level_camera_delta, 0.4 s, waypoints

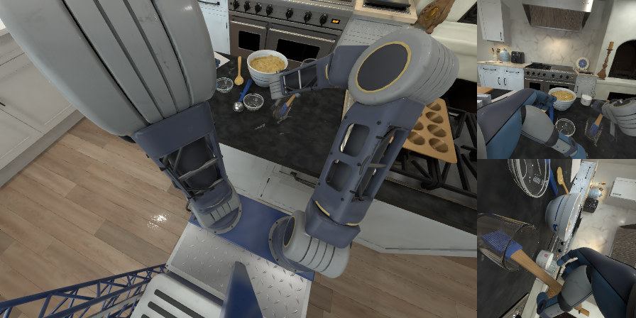R 253 472 604, 77 61 19, -23 0 97, 38, tips 13 6 97, 12 76 100, 6 36 62, -8 34 55. L -71 312 479, 84 54 6, 1 10 -100, 81, tips 13 10 103, 18 -89 104, 3 -89 105, -11 -90 102. Camera 620, 0 88 48, 100 0 0

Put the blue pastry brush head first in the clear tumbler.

R444458459500500500506t500495503i500502502m500500500r500500500 L500500500500500500500
